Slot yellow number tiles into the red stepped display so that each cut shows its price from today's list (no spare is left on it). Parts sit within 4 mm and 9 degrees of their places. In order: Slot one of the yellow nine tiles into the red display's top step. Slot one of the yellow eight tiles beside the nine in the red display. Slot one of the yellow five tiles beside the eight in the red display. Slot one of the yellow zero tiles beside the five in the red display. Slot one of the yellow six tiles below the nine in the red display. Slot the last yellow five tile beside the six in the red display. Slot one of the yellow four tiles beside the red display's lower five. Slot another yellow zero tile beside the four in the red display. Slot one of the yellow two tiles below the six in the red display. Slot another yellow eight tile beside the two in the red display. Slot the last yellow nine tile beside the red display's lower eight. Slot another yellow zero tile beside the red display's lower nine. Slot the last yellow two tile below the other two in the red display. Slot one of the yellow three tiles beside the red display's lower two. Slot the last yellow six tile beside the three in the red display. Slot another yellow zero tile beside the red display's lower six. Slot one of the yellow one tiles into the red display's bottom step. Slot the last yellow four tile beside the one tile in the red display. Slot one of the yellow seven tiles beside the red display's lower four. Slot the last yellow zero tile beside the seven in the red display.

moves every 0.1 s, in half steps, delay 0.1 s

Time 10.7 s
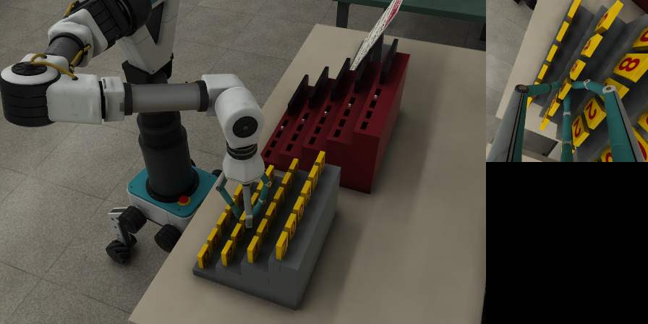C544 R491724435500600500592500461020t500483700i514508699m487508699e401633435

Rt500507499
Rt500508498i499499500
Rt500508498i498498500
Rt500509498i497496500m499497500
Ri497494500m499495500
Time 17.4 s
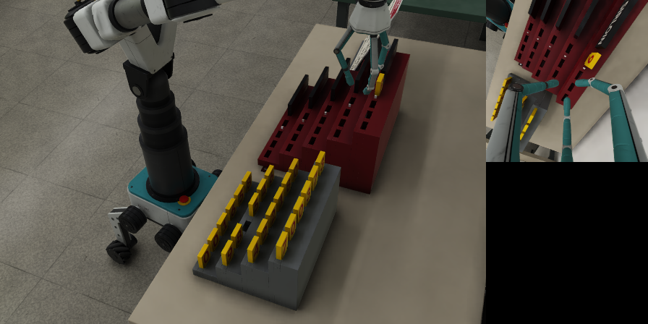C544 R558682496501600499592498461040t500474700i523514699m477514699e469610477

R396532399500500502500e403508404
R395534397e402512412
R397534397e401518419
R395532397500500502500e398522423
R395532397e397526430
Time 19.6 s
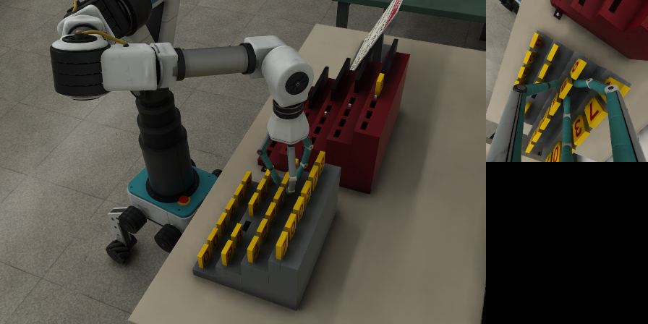C544 R515713451500600500592500461031t500478701i519511700m481511700e424624441

Rt500506500
Rt500506499m502499500
Rt500506499
Rt500507499
Ri499498500m501498500
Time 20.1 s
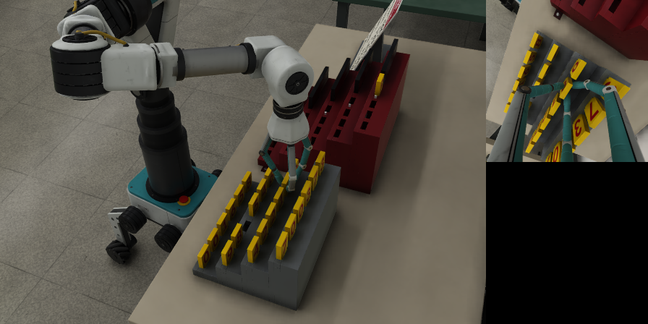C544 R515713451500600500592500461017t500487700i514509699m486509700e424624441

Rt500507499i498497501m502496500
Rt500508498i497495501m502495500
Rt500510497i497494500m502493499
Rt500509497i498493498m502492498
R500494502i501494498m501492498
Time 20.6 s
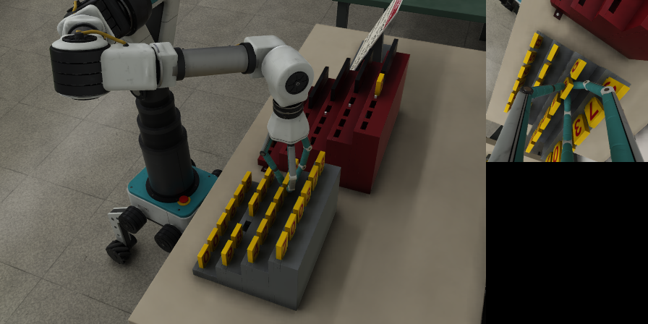C544 R515713451500600500592500461016t500489701i513509701m486509700e424624441

R500482502
R501462504e499482506
R499440504
R501416506
R506394511
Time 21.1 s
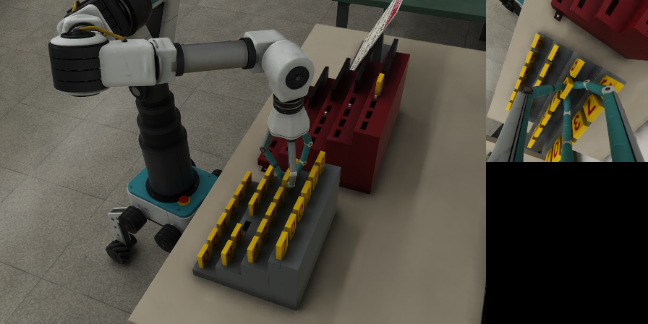C544 R515709451500600500592500461016t500489701i514508700m486508700e424621441

R522386522
R543390543e543454533
R565410563e567456542
R582434580e587462551
R592458589e598474555
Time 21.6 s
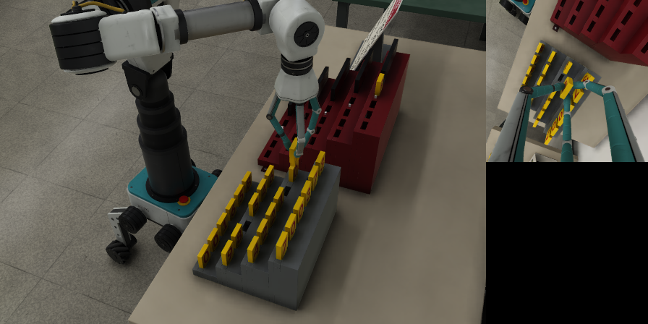C544 R520689456501600500592499461016t500489701i514508700m486508700e429613446

R599474594e602486558
R601484593e605494562
R601488595e604500566
R599490595e603504570
R599492595e600508577
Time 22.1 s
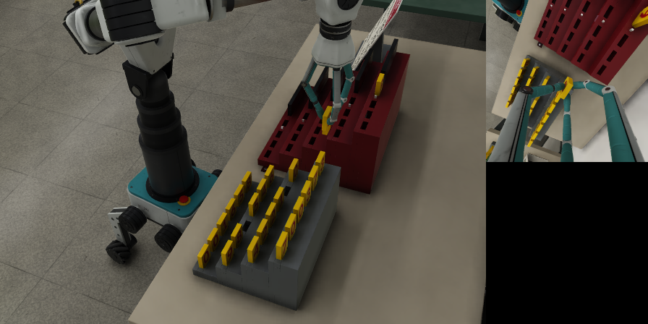C544 R540683474500600500592500461016t500489701i514508700m486508700e449609459

R599494595e603514585
R599496594e598520590
R594500590e592526591
R584506582e583530586
R565514565e566530571
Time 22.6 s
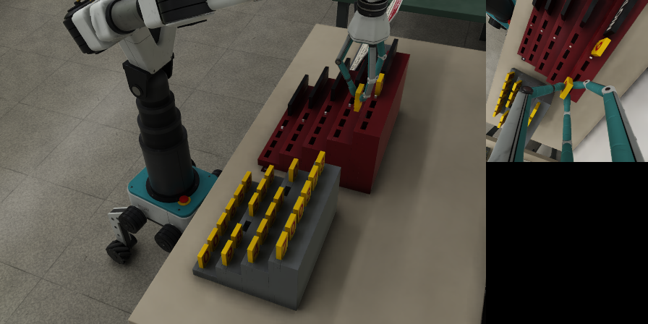C544 R560682492500600500592500461016t500489701i514508700m486508700e469611476

R545520547
R527520527
R513512514
R503504507
hold
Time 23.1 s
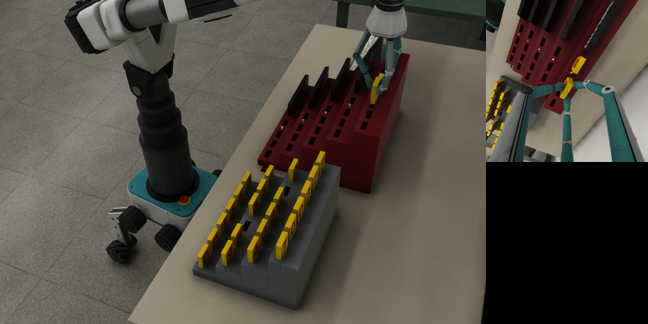C544 R570686501500600500592500461016t500489701i514508700m486508700e478615486

hold
hold
R498504502
R496508501
R496514501
R496518503
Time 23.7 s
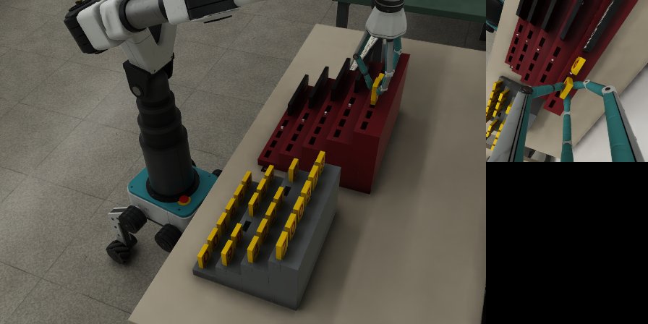C544 R570687501500600500592500461016t500489701i514508700m486508700e478616486

R498520502
R498520502
R498518502
R498514502
R499508504
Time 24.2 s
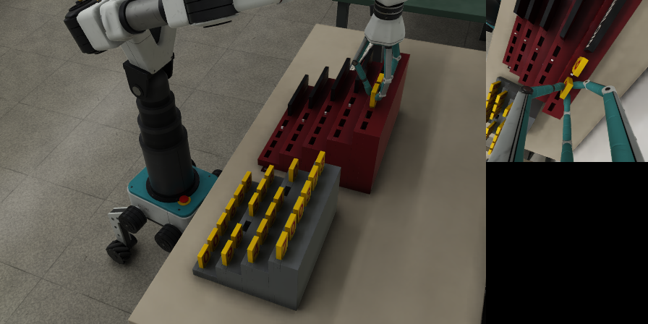C544 R569691501500600500592500461016t500489701i514508700m486508700e478617484

hold
hold
hold
R498500502
Rt500501500i500499500m500499500
R498502502t500499500i500500501m500500501
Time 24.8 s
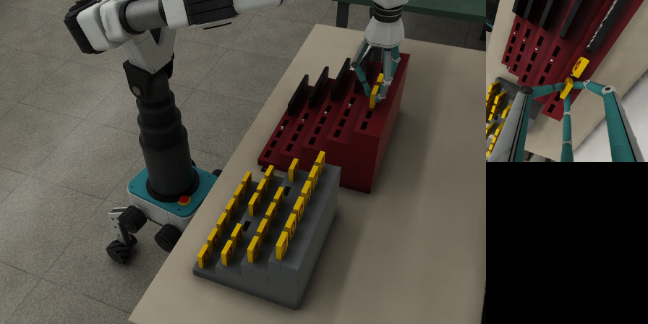C544 R569692501500600500592500461016t500489701i514508700m487508700e478618484

R498500502i501500500m499500500
R498496502t500499500i502501500m498500500
R498482502t500499499i503501499m497501499
R499464504t500498500i503501500m497501500
R496440501t500490499i506503499m493504499e499478516
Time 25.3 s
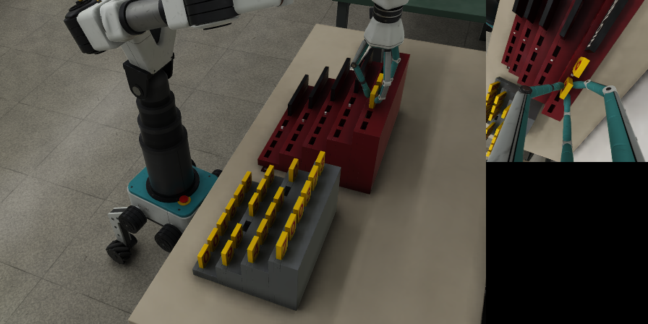C544 R569692501500600500592500461021t500486701i516510700m485509700e478618484

R487416496t500487499i509505500m491505500e492468514
R465410478t500491499i506503500m494503500e472456491
R433422456i501500500m499500500e446456451
R406454432e418460418
R387488419e399476395
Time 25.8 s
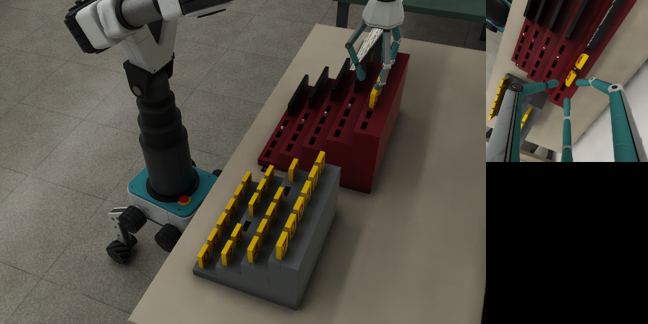C544 R565678498500600499592499461042t500473700i524514700m476514700e474610483

R382518414e395490393
R381538416e393502398
R383548418e395512406
R383554420e394520412
R385554420e393526418
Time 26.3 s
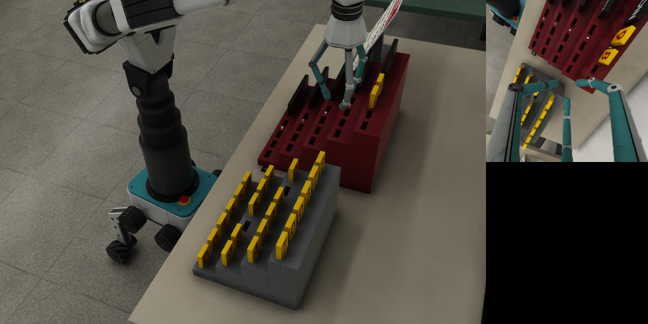C544 R543681481501600500592499461040t500473700i523513700m477513700e452607462

R385556420e392532424
R385556420e390536431
R386560422e391542437
R388564421500500502500e392546445
R392572424e395552450
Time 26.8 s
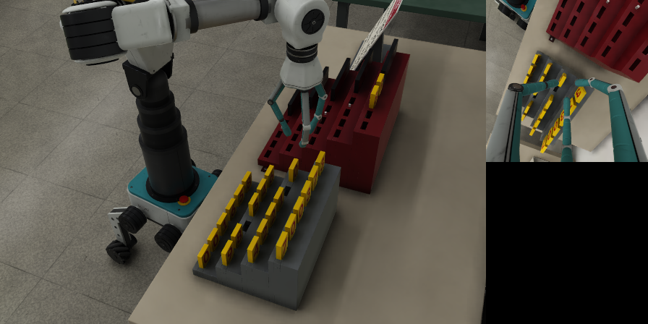C544 R520692464501600500592499461040t500473700i523513700m477513700e429613447

R402584431e403558457
R411598437e414562463
R425604449e431562470
R446604463e455554478
R465588478
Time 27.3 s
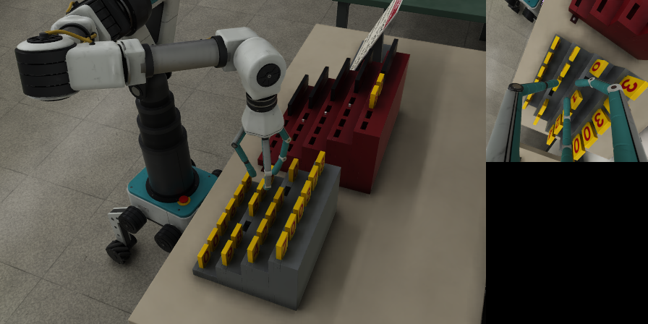C544 R500710449500600500592500461040t500473700i523513700m477513700e410623438

R482570491
R491546498
hold
hold
R501500504
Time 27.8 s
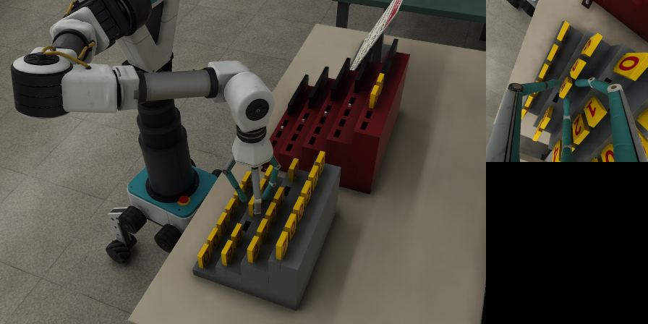C544 R496724446500600500592500461040t500473700i523513700m477513700e407630436

hold
hold
hold
Rt500504501i495497501m505498501
Rt500503501i495497500
Rt500504501i494497500m505497500
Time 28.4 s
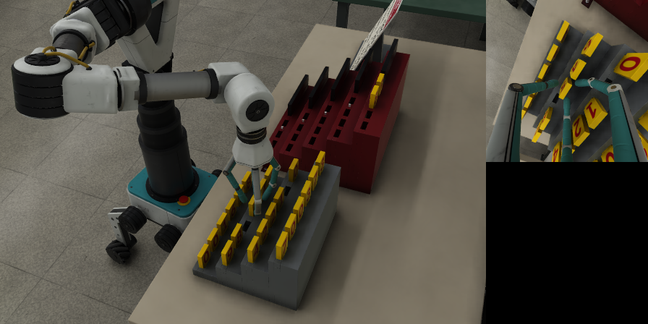C544 R496724446500600500592500460038t500474700i522512700m478513700e407630436

Rt500505500i494497499m506496499
Rt500506500
Rt500506500
Rt500506500
Rt500507499
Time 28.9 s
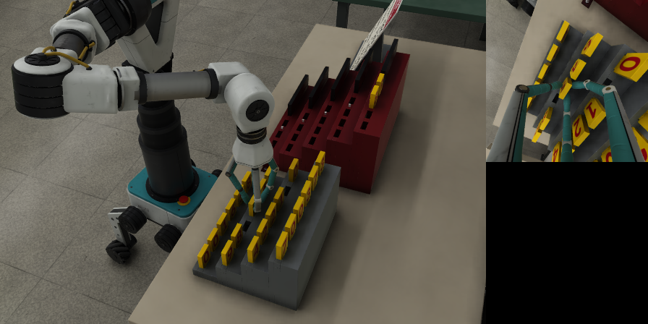C544 R496724446500600500592500461020t500483701i514508699m486508700e407630436

Rt500507499
Rt500508498i500499500
Rt500509497i500497500m501498500
Rt500510497i500495500m501496500
Rt500510497i499493500m501494500
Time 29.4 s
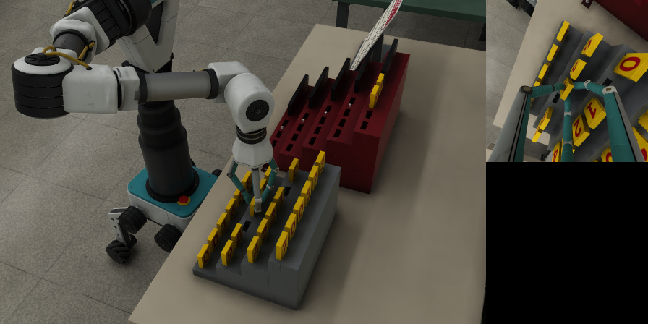C544 R496724446500600500592500461017t500489700i514510700m486510700e407630436

Ri499492499m501491499
R498492502i498491498m502491498
R498482502
R498462502
R501438504
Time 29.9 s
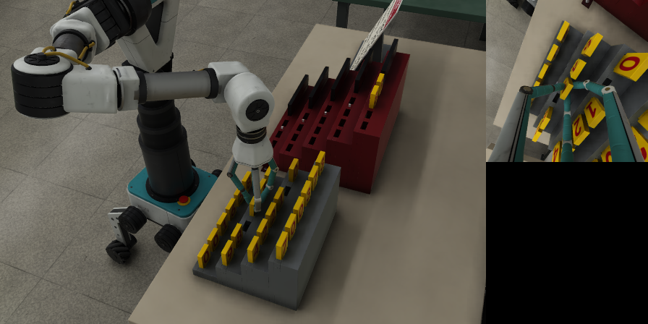C544 R496724446500600500592500461015t500489700i514508700m487509700e407630436

R503414506
R510390510e500460512
R522378518e515450517
R538372528e531442523
R557382542e554444527
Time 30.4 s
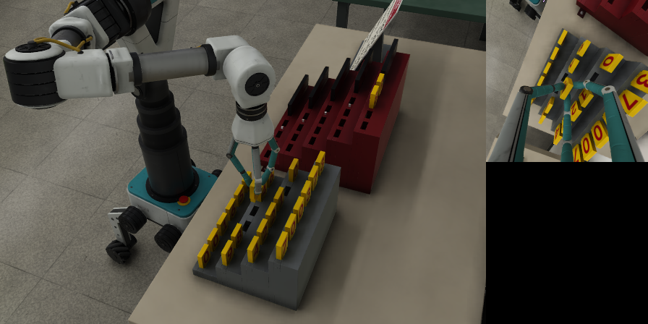C544 R497707447500600500592500460015t500489700i514508700m487509700e406624438

R575398553e575444533
R591418562e592450538
R603438570e603458542
R610456575e610470545
R612472579e615478550
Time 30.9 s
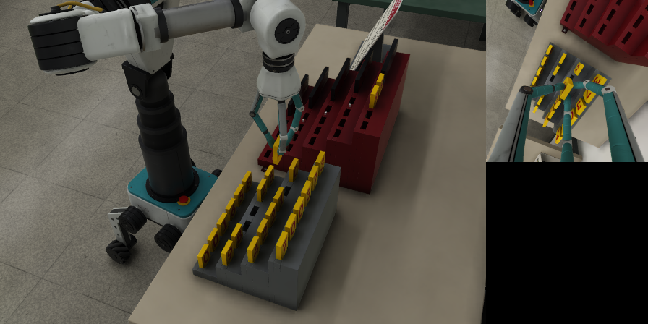C544 R512688457500600500592500460015t500489700i514508700m487509700e421612445

R614480578e614486554
R615486580e615494558
R617488580e614500564
R617490580e615506570
R615492580e610512575
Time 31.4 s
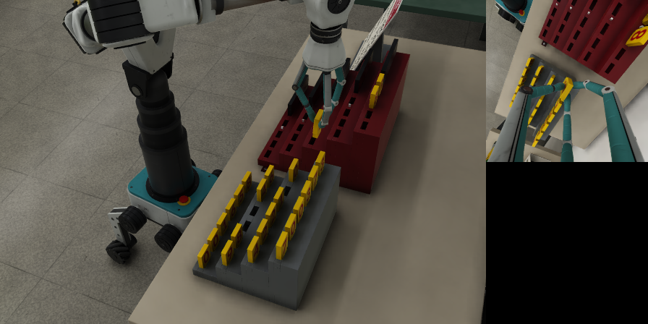C544 R535684472499600500592501460015t500489700i514508700m487509700e445608456

R614496578e611518583
R608500576e606522586
R598504567
R577510555
R556516540
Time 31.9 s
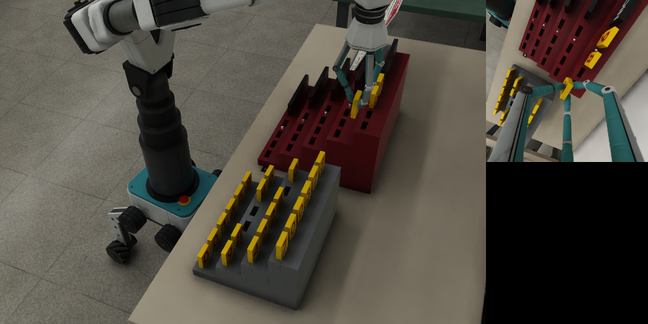C544 R558683487499600500592501460015t500489700i514508700m487508700e467611473

R533518526
hold
R505504507
hold
hold
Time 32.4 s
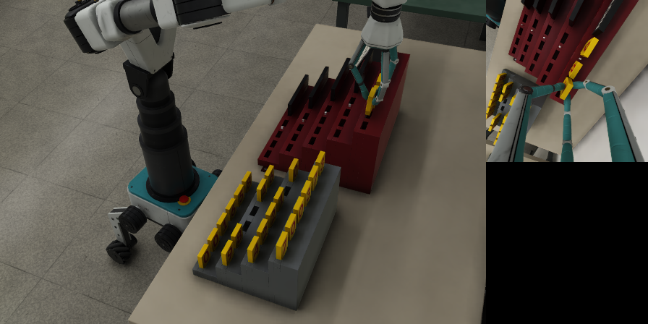C544 R566686492500600500592500461015t500489700i514508700m487508700e474615480

hold
R499502504500500498500
R499508504500502498500
R498514502
R498518502
R498520502
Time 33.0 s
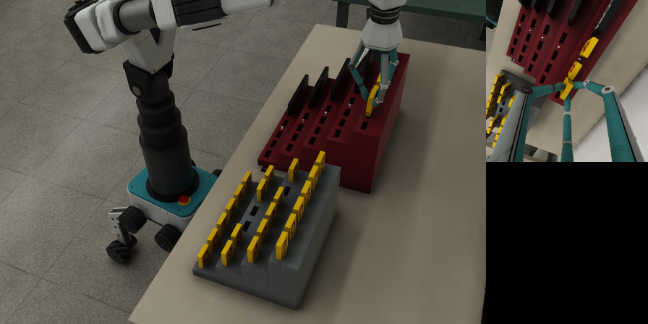C544 R566688492501600500592499460015t500489700i514508700m487508700e474615479

R498520502
R498518502
R498514502
R499508504
hold
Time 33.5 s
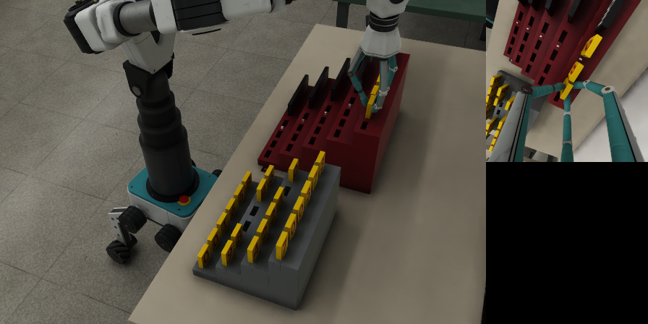C544 R566692492501600500592499460015t500489700i514508700m487508700e474617478

R499500504
hold
hold
R498500502t500501500i500499500m500499500
Rt500501500i500500501m500500501
R498498502t500499500i501500500m499500500
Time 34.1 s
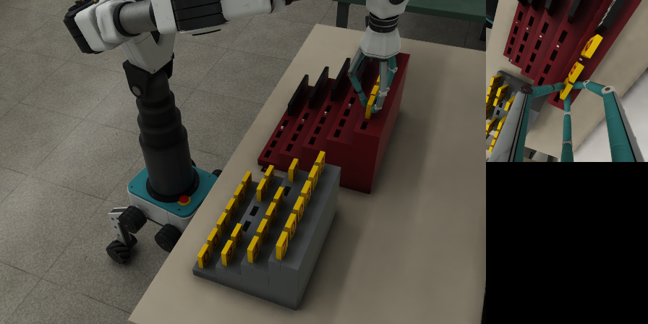C544 R566692492501600500592499460016t500488701i513509700m487509700e474617478

R498492502i502500500m498500500
R498476502t500498499i503501499m498501499
R498456502t500498500i503501500m497501500e498484513
R489432496t500490499i506503499m493503499e492470512
R473420487t500487500i509505500m490505500
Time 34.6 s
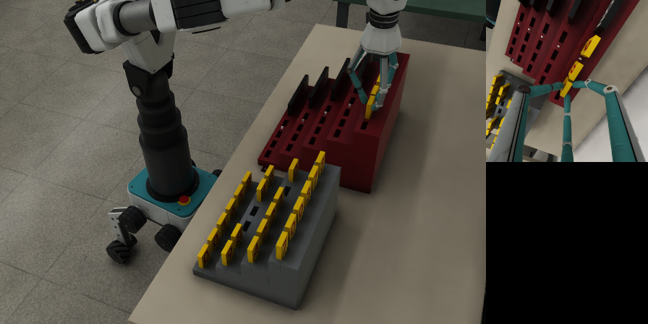C544 R566689492501600500592499460023t500485701i517510700m484510700e474616478

R441430466t500491499i506503500m494503500
R411454447i501501500m499500500
R392488435i499499500e404478412
R383516430e400490409
R383538430500498502500e398504411
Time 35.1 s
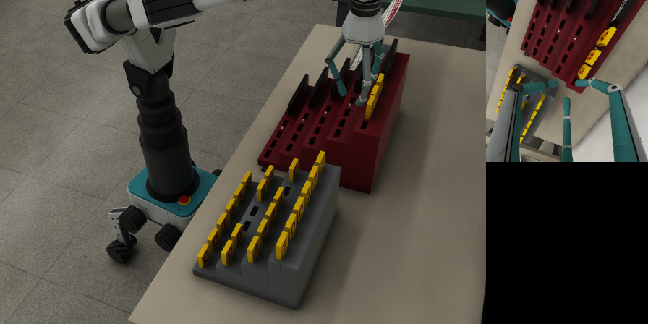C544 R552679483501600500592499460040t500473700i523513700m477513700e462608470

R386552434e401516417
R393566437e405524424
R397578440
R409590446
R420600454
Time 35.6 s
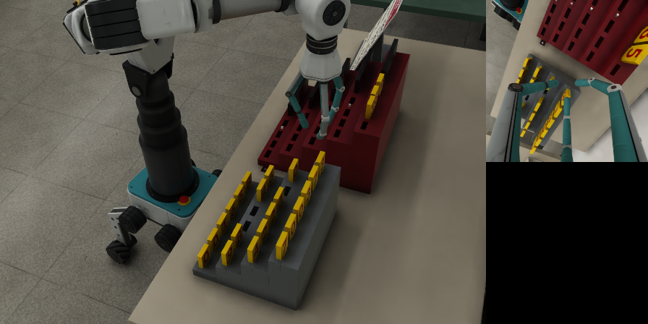C544 R530691469501600500592499461040t500473700i523513700m477513700e441610453

R439602467e454548458
R459596479e472542471
R478576490
R489556498
R494534501
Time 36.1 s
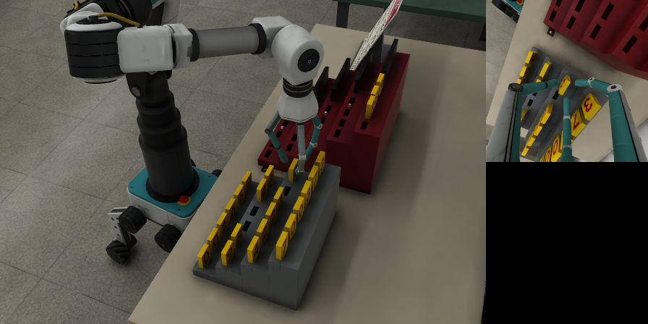C544 R520710463500600500592500461040t500473700i523513700m477513700e431619445

hold
hold
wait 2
Rt500503501i495497500m505497500
hold
Rt500503501i495497500m505497500
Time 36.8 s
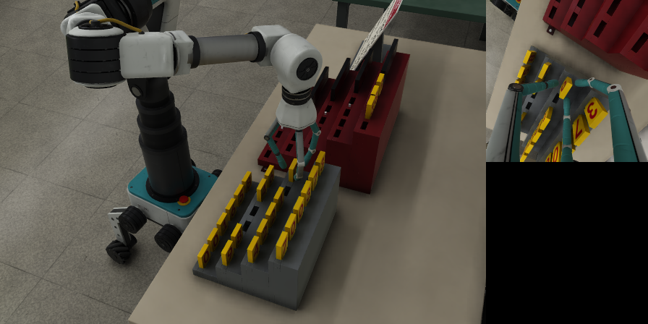C544 R519714462500600500592500461037t500474700i521512700m478512700e431621444

Rt500505501i495497500m505497500
Rt500505500m504498500
Rt500506500
Rt500507499
Rt500507499i499500500
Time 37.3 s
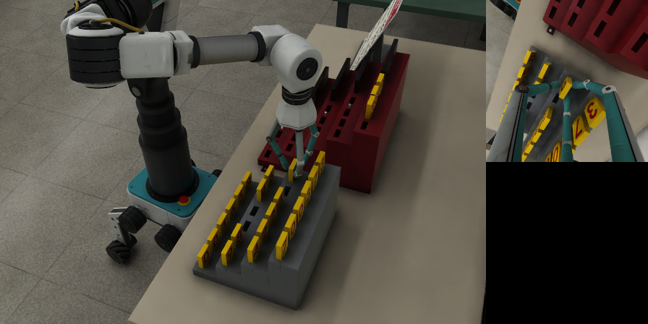C544 R519714462500600500592500461021t500482701i514508700m486508700e431621444

Rt500507499
Rt500507499i499499500m501499500
Rt500508498i499497499m501497499
Rt500509497i499496499m502496499
Rt500510497i498494499m502494499
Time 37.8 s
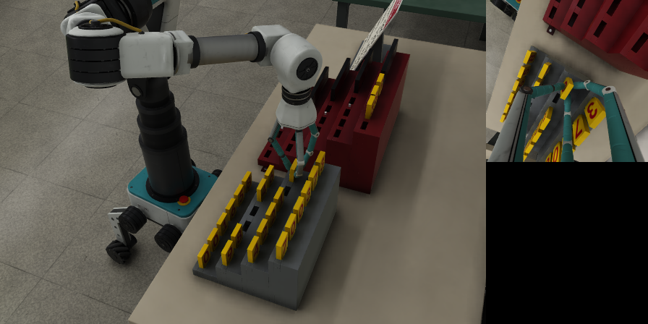C544 R519714462500600500592500461017t500489700i514509700m486510700e431621444

Ri498493498m503492499
R498490502i498491498m503491498
R500478502
R501458504
R501436504
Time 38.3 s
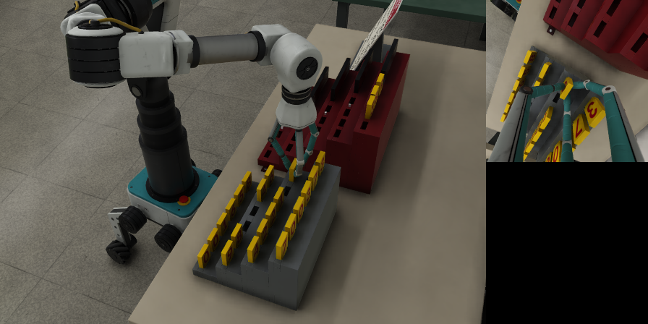C544 R519713462500600500592500461016t500489701i514508700m487508700e431620444

R505410507e499464514
R516384509
R536374520
R561378533
R588400545e584464558
